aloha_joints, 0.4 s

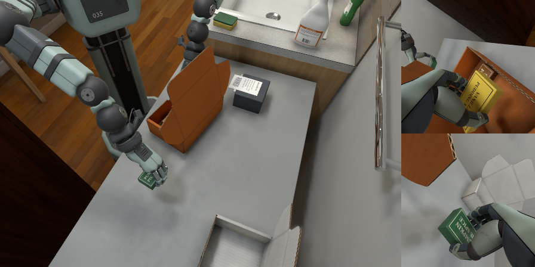R joints 113 13 37 71 23 -5 -50, 672 -124 127, 9 -14 -99, 89 46 1, 46, tips 13 11 104, 18 69 105, 3 69 105, -10 69 102. L joints 116 46 54 122 34 6 -89, 448 124 118, 13 13 -98, -40 92 7, 51, tips 12 -6 105, 18 -69 105, 3 -69 105, -10 -68 102. Torso joints 735. Base. Camera 979 -159 773, -45 29 -84, 53 85 0
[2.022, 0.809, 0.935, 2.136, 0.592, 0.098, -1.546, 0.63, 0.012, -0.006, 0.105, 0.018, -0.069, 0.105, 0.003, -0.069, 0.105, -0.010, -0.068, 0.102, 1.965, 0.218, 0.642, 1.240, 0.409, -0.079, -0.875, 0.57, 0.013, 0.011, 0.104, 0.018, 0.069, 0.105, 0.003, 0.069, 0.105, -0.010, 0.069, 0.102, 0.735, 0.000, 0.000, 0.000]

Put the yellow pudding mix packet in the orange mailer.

[1.989, 0.798, 0.922, 2.102, 0.564, 0.104, -1.576, 0.45, 0.012, -0.018, 0.104, 0.017, -0.063, 0.104, 0.003, -0.066, 0.104, -0.010, -0.066, 0.102, 1.964, 0.217, 0.642, 1.238, 0.409, -0.080, -0.875, 0.39, 0.012, 0.023, 0.103, 0.018, 0.062, 0.104, 0.003, 0.066, 0.105, -0.010, 0.067, 0.102, 0.735, 0.000, 0.000, 0.000]
